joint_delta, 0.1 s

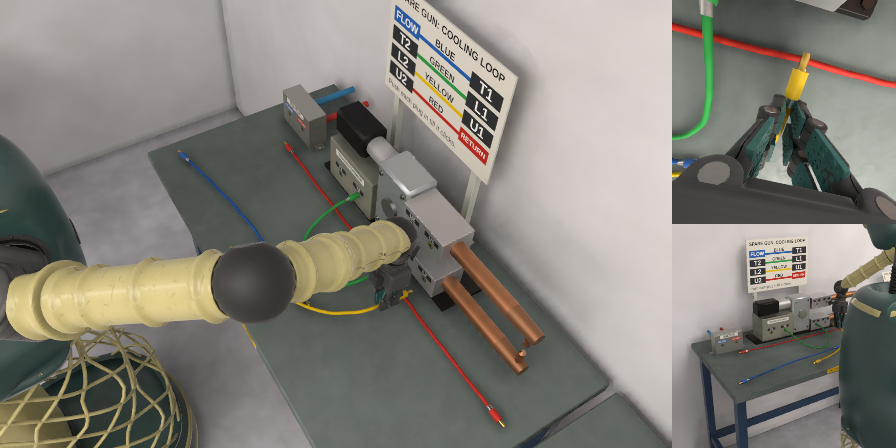R joints 131 41 19 97 -56 -52 29, 755 -419 65, -2 0 -100, -7 -100 0, 9. Torso joints 646. Camera 228 -1034 1321, 34 54 -78, 85 -52 1

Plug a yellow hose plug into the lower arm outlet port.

R481495519474499490462491
